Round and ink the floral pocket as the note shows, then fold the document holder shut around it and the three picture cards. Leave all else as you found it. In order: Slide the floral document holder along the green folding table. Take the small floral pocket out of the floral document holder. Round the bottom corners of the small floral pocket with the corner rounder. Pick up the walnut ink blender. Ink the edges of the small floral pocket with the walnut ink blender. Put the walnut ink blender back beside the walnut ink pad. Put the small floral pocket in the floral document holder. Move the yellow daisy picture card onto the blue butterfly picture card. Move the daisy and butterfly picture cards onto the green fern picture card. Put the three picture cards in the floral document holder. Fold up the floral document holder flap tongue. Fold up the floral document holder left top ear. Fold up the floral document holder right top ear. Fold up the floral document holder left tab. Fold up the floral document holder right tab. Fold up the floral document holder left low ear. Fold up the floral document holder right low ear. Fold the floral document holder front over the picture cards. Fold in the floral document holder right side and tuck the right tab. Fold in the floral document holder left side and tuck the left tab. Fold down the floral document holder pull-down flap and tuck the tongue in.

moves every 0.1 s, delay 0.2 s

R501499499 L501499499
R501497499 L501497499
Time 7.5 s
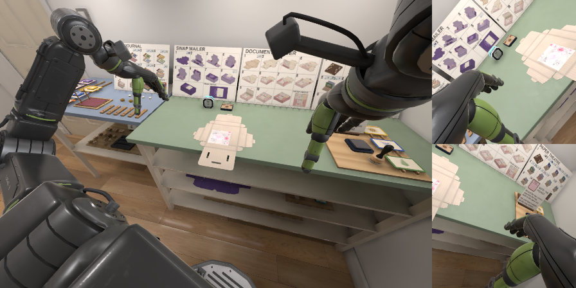C542 R541544302501600499552500586096t515488623i521606624m504606625r487607622l472604602e596504244 L443552363500600500448500415096t515512623i521394624m504394625r487393622l472396602e386555309 E531542

R501492499e499492501 L501491499e500493500
R501484499e499483501 L501483500e500485500
R501477500e499478501 L501476500e500478500
R501473500e498477500 L501472499e499473499
R501475499e498478500 L500474499e499476499
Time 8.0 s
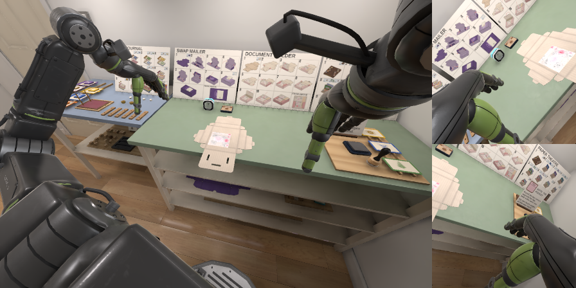C542 R541543302501600499552500586096t515488623i521606624m504606625r487607622l472604602e596504244 L443551363500600500448500415096t515512623i521394624m504394625r487393622l472396602e386554309 E531542

R500479498e499479501 L500478499e500481500
R500479499e499479501 L501479499e500482501
R501479500e499479501 L501479499e500481500
R501479499e500479501 L501478499e500480500
R501478499e500478501 L501478499e500479500
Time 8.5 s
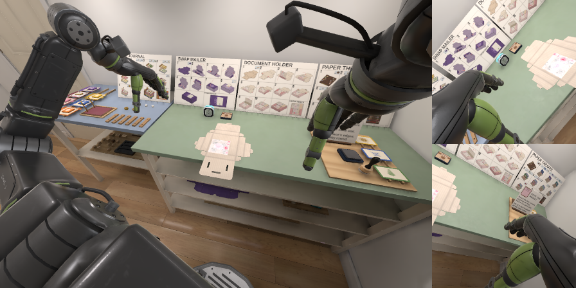C542 R541542302501600499552500586096t515488623i521606624m504606625r487607622l472604602e595503244 L443550363500600500448500415096t515512623i521394624m504394625r487393622l472396602e386553308 E531542

R501479499e500478501 L501478499e501481501
R501484499e500480501 L501484499e502488502
R501491499e500488501 L501491500
hold
hold
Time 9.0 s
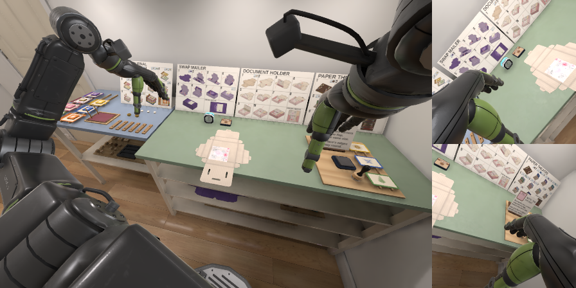C542 R541544302501600499552500586096t515488623i521606624m504606625r487607622l472604602e596504244 L443552363500600500448500415096t515512623i521394624m504394625r487393622l472396602e386555309 E531542

L500498498
hold
hold
Lt509495502i500496498m500499500
Lt540471500i501488494m500489498r500496499l500499499
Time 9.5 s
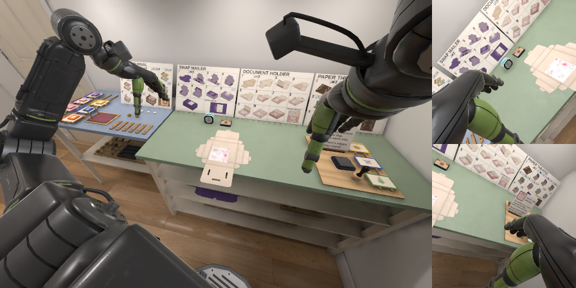C542 R541544302501600499552500586096t515488623i521606624m504606625r487607622l472604602e596504244 L443552363500600500448500415096t515512623i521394624m504394625r487393622l472396602e387555309 E531542

Lt558440485i504472483m500473493r498485494l497496497
Lt547416465i505465474m500465486r497477489l493488491
Lt506413453i505471476m500471483r496474484l489482485
Lt482440465i502486487m501485489l491484485
Li501495494m501490491r498490492l495492491
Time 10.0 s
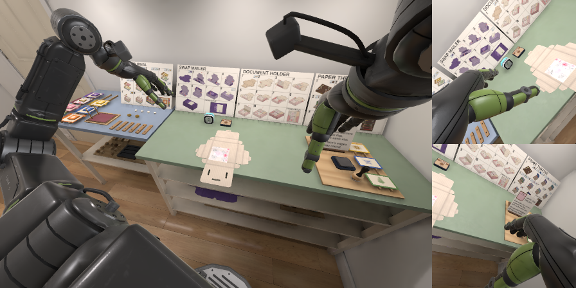C542 R541544302501600499552500586096t515488623i521606624m504606625r487607622l472604602e596504244 L443552363500600500448500415052t580426592i526362603m504358612r485370611l466386595e387555309 E531542

Lt487491496i500499498r499491491l498497496
Lt495497498m500495495
Rt509505502i500504498m500501500 Lt498499500
Rt540529500i501512494m500511498r500505499l500501499 Lt499499500l500500499
Rt559560485i504528483m500526493r498515494l497504497
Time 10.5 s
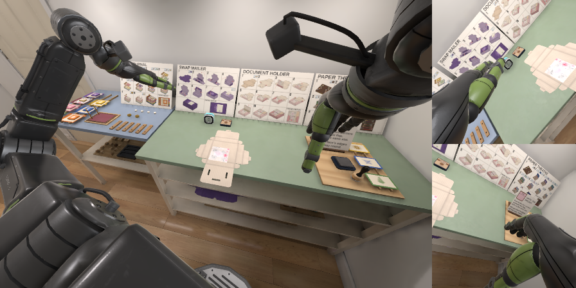C542 R541544302501600499552500586096t517489623i521606624m504606625r487607622l472604602e596504244 L443552363500600500448500415030t556396575i527357597m505347602r482355598l460377586e387555309 E531542

Rt548584465i505535474m500534486r497523488l493512491
Rt505587453i505529476m501530483r496526484l489518485
Rt481560465i502514487m501521484r497517488l491516485
Ri501505494r498514488
Ri500501498m500505495r499508492
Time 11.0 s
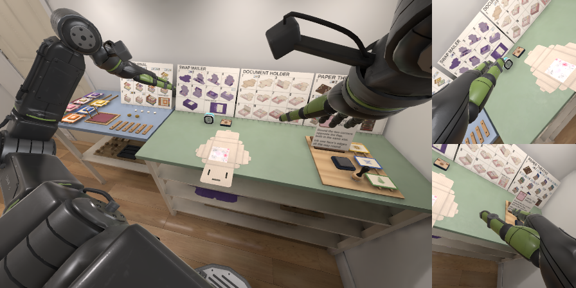C542 R541544302501600499552500586037t568594581i526642599m505648607r483637606l462620590e596504244 L443552363500600500448500415030t555396575i527357597m505347602r482355597l460378585e387555309 E531542

R500500499t495503498
R499513507502494500500l499501499 L506511500501504499500
R498532520504485500500r500501499 L515528501502509497500
R498545528505480501500 L520540502503512496500
R498547530505479501500 L521542503503512496500
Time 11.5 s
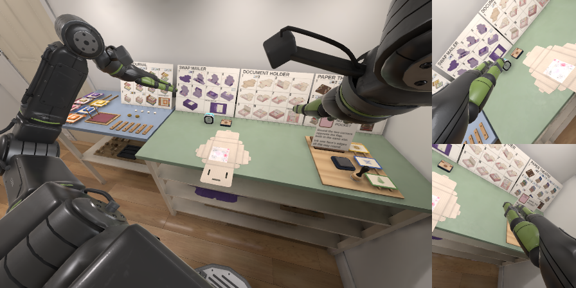C541 R541550306501600502543498590030t556603574i526643597m505653602r482645598l460623585e598508247 L445558364502600502442502418030t555396575i527357597m505347602r482355597l460378585e388562310 E531542

R498546529506479501500t500501500 L521541502504512496500
R498546528506478501500e513538508 L520541501504512496500
R497546528506478501500e511538507 L520540500503513496500
R497546529507479501500e509539507 L520540501503513496500
R498547530507479501500e506540507 L520541502503512496500
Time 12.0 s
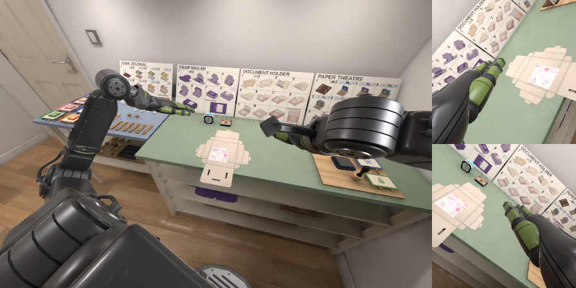C542 R538576322497599510504490599029t556604574i526643597m505653602r482645597l460623585e605529252 L457580365510599506425512434030t555396575i526357597m505347602r482355597l460378585e395585307 E531542

R499547530506479501500e504539506 L519542502503512496500
R498547529506479501500e500536507 L520542501504513496500
R498546529507479501500e496533509 L520541502504512496500
R498545529507479501500e492526512 L519539502503512496500
R497543528506479501500 L518538502503512496500
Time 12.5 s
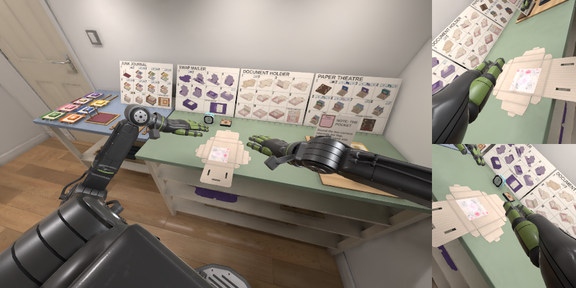C542 R536601338490598517466480592029t556604574i526643597m505653602r482645597l460623585e606548256 L468604367519598508413521454030t555396575i527357597m505347602r482355597l460378585e401600300 E531542

R498539525505482501500 L517535501503510496500
R499531523505486501500 L514528501503508497500
R500528520505488500500 L513525500503508498500
R500524516504489500500e486548503 L511521500502507498500
R501513508503493500500 L507511500
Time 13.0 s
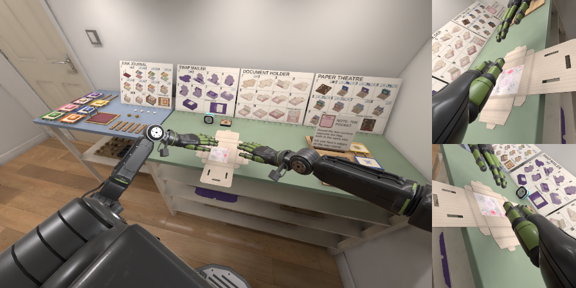C542 R535621352482596521440473575029t556604574i526643597m505653602r482645597l460623585e598561263 L476622368527596509408528472030t555396575i526357597m505347602r482355597l460378585e408608298 E531542

hold
R501498499501500500500
hold
R500499499
L500499499
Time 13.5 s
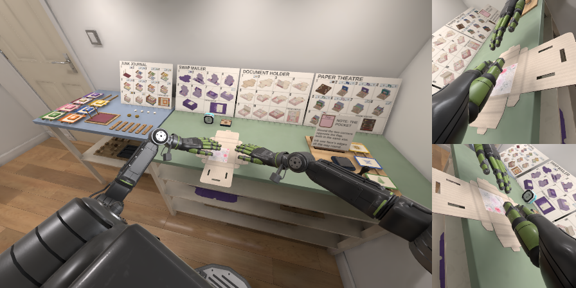C542 R534625354481596522435471571029t556604574i526643597m505653602r482645597l460623585e596569263 L478625369528596508408529475030t555396575i526357597m505347602r482355597l460378585e409609298 E531542

hold
R500498498 L500498498
R500497498 L500497498
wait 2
R501510499 L500507499
R501521499 L500515499
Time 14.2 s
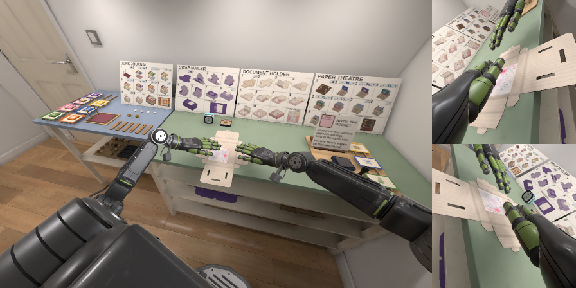C542 R534625354481596522435471571029t556604574i526643597m505653602r482645597l460623585e596569263 L478624368528596508408529475030t555396575i526357597m505347602r482355597l460378585e409609298 E531542

R500525499 L501519499
R500521499 L501517499
R500517499 L500514499
R500513498 L500510498
R500511498 L500508498
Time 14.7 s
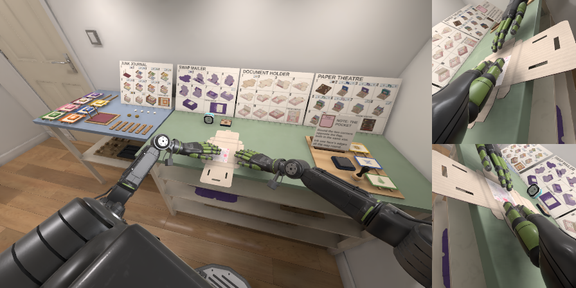C542 R535636354481596522435471571029t556604574i526643597m505653602r482645597l460623585e593578262 L478633369528596508408529475030t555396575i526357597m505347602r482355597l460377585e410611295 E531542

R501511498 L500507499
R501509499 L500504500
R500507499i500498502 L500502500500501500500
Lm500502502
Rm500496505 Lm500502503r500501501
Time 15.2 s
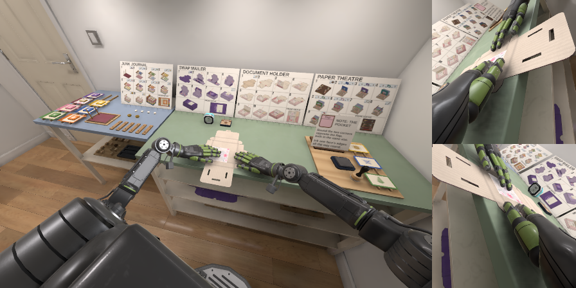C541 R534639355479595524436468570032t556604574i527645594m505656598r483647595l460623585e592582262 L478636369529595509408530476031t555396575i526356596m505345600r482355597l460378585e411612295 E531542

L501501499m500503503
R501506498m500495506r499497503 Li501501501m500503504
R502508498i500498504m500494507 L501502499i501501502m500504504
R508508496r499496504 Lr500501501
R515507493i500496505m500493508e506496497 L500502499
R521507491i500495506m499492509 Li500501500m500504505
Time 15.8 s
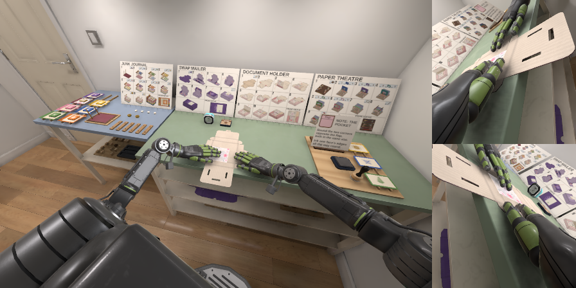C541 R535639355479594525436467570032t556604574i527646594m505656598r482647595l460623585e592583261 L478636369530595509408531476031t555396575i527356596m504345600r482355597l460377585e412612295 E531542

R525507490 Li500500499m499505506
R527508489i499495506m498491510r500496505 Li500501501r499501502
R529508488i499494507 Li500502502
R530508488i498494507m498490511 Li499501502m500506507
R531508488i498494507r500495505 Lr500502502
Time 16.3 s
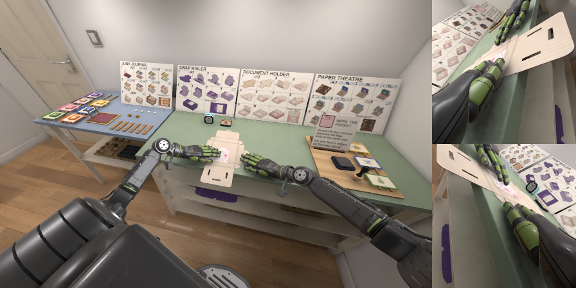C541 R544639351479595525435467569032t556604574i528646594m505656598r482646595l460623585e598583255 L478637369530595509408531476031t555396575i527356596m504345600r482354597l460378585e412612295 E531542

R532508487i498494507m498489512 Lm500506507r500501501
R533508487496502498500e512496488 Lm500507507r500501501
R532509487i499495505m498490511r500495505e511496488 Li500501501r500501501
R532509487i499495505m498490511r500495506e509498488 L500503499
R533509486i499496504e508499489 Li500501500m500507507
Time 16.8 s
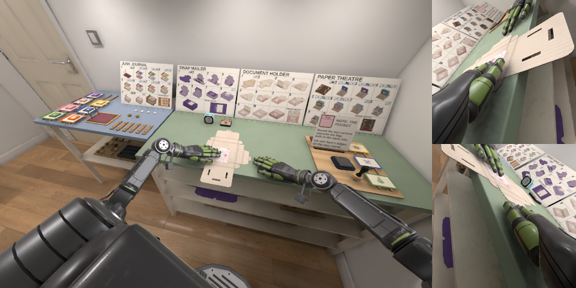C541 R559639346479594526436467570030t556604574i527644597m505654601r482644598l460623585e604584248 L478636369530595509408532476030t555396575i527356597m504346601r482355598l460377585e412612295 E531542

R533509486i499495505m499492509r499496505e508498489
R532509487m499491509r499497504e507498490 Lm500507508r501501501
R531509487m499490510e506498491
R530509488m499489510r499496504e505498492 Li500501501
R529509488496501498500m499491509r500493507e505498493 Lm500508508
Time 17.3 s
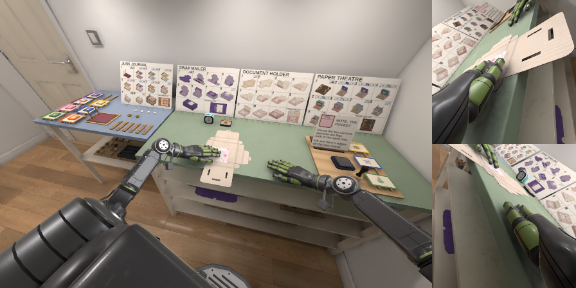C541 R574639341479594526436467570030t556604574i527643597m504654601r482645598l460623585e608584241 L478636369530595509408532476030t555396575i527357596m504346601r482355597l460377585e412612295 E531542

R527509488m499489510r500494506
R525509489r500497503 Lm500508509
R523509490
R521509491r500498502
R514509493m499489510 Lm500509509
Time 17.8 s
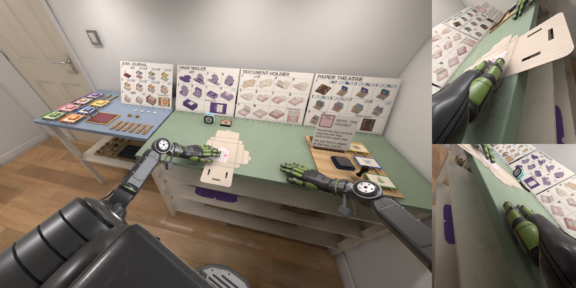C541 R586639337479594526436466569029t556604574i526643597m504653602r482644599l460623585e610584237 L478636369530595509408532476030t555396575i527357597m504346601r482355598l460377585e412612295 E531542

Rr499498502 Lr500501500
R504509497m499489511 Li500500501m500508508
Rm499490510r499498502 Lm500509509
R504507497m499490511 L500502499
R504496497i500496505m499489511r500498502 L500494499m501509509r500501501
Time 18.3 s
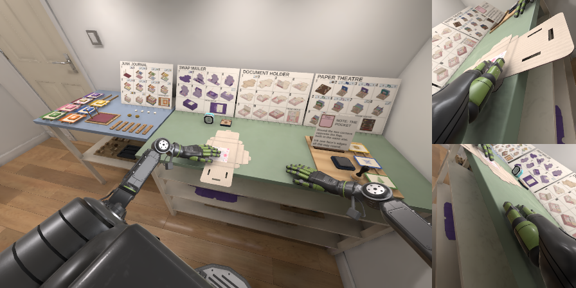C541 R590639335479594526436467569029t556604574i527643597m504653601r482644598l460623585e611584236 L478636369531595509408532476030t555396575i527357597m504346601r483356597l460378585e412612295 E531542

R501483498r500498501 L500484500r500500501
R488475504i500498503m499491509r500500499 L500477500r500499500
R472474510i500502497m500493506r500502498e503481510 L500476499i500500499m500500501
R455483516i500504496m501507494e497486518 L500484498m500494494
R446493520i500503496m501508492e490493525 Lm499493493
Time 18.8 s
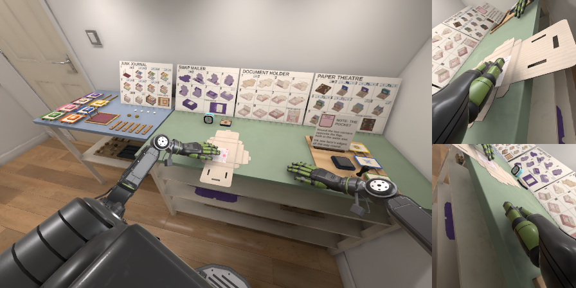C542 R586632336480595523436470571022t556604574i526640602m503643612r482643599l460623585e612578237 L478630369529595508408530476025t555396575i527357598m505355610r483356598l460377585e409610297 E531542

R441500522i500502498m501508492e484498529
R442499522i500502498m500505494e481497532 L500499500
R442500521500499500500i501502497e478496533 Lm500499499
R442500521e474496535
R444502520e471498533
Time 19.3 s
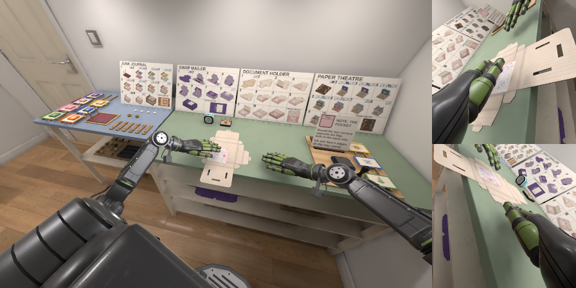C542 R557630347481596522436471571029t556604574i526644597m504652603r482644598l460623585e604576252 L478628369528596508408530476029t555396575i527357597m504347603r483355598l460377585e409609297 E531542

R450504518e470500529
R469513511e477507517
R489520503e486514506
R500521499e492516500
R501516499e493513499
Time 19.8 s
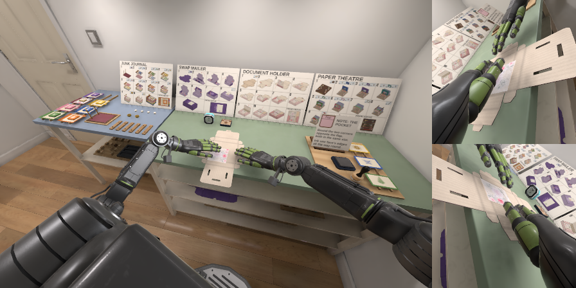C542 R534634356481596521435471571030t556604574i527644596m504653602r482644598l460623585e592578264 L478628369528596508408530476029t555396575i527357597m504346602r483355598l460378585e410609297 E531542

R501510499e495508500
Ri499498502e497503501
hold
Ri499497504r501498503
R502504497i499498503m500497504r501497503 L501499499
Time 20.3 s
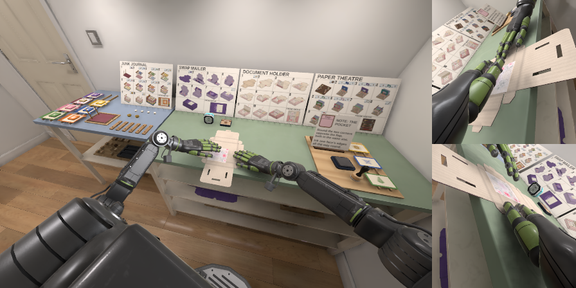C541 R534639357480595524436468570032t556604574i527645594m504656598r482646595l460623585e590581263 L478627369528596508408530476029t555396575i527357597m504346602r483355598l460377585e410609298 E531542

R508504495i499497504m500497505r501497504 L507499497
R515504493i499496505m500496505 L514498494
R521504491m499495506r500496505 L520498492
R524504489m499494507r499497504 L522499492
R523505490i499495505r499496504 L520499492
